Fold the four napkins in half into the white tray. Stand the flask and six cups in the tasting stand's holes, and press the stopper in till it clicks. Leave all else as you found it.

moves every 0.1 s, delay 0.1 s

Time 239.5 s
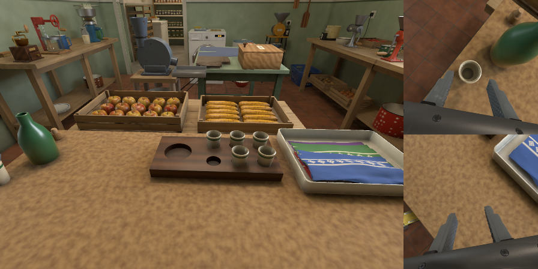C533 R584561293464591522553500585046e629533216 L369576337482587547592499538056e372529239 E515533

L499505503
L498510506
L497515508
L496517509499499501500
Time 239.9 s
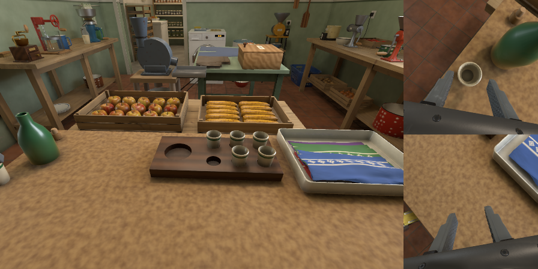C533 R584561293464591522553500585046e629533216 L369579338481587547592499538056e372530241 E515533

L495518510
L495518510
L497516508
L498512506
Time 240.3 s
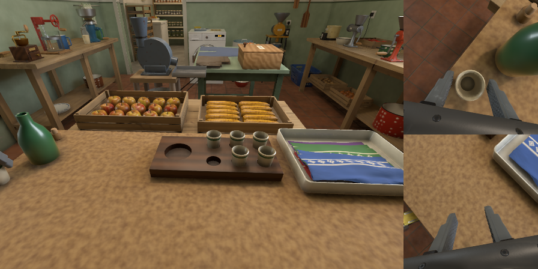C533 R584561293464591522553500585046e629533216 L367587343480587546592500539056e372530246 E515533

L498506504
L499502501
hold
hold
L500500500500500500496
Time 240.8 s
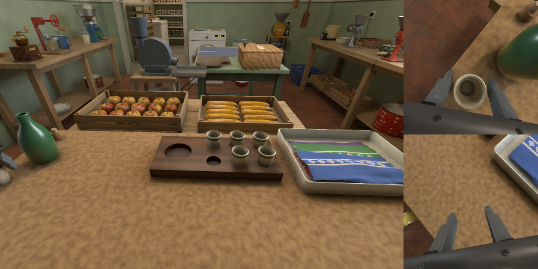C533 R584561293464591522553500585046e629533216 L366589344480587546592500539056e372531248 E515533

hold
L500500500500500500496
hold
L500500500500500500496
